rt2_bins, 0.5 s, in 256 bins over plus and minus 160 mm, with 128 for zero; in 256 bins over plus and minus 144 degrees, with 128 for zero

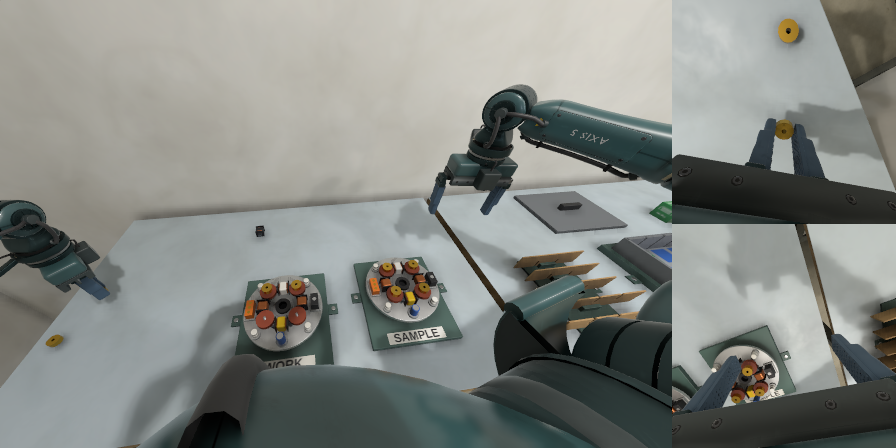R 380 -431 976, 1 1 -100, -36 -93 -1, 110. L 544 370 848, 0 1 -100, 84 54 0, 21. Base. Camera 107 -29 1294, 69 -26 -68, -35 -94 0

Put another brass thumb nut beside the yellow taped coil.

0 128 128 128 128 128 128 0 84 54 157 128 128 156 216 128 128 128
